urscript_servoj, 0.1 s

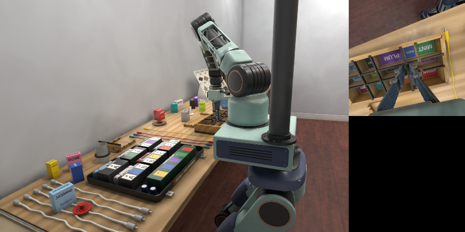R joints 38 53 -34 91 37 47 98, 297 -478 815, 0 0 -100, 9 100 0, 16. Torso joints 343. Base. Camera -122 798 1235, 46 -84 -28, -88 -46 -7
servoj([0.6613, 0.9271, -0.5873, 1.5861, 0.6487, 0.8259, 1.7177])
rq_move(225)
set_torso([0.343])
set_base([0.000, 0.000, 0.0000])

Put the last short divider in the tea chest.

servoj([0.6572, 0.9158, -0.5923, 1.5902, 0.6444, 0.8322, 1.7198])
set_base([0.000, 0.000, -0.0005])
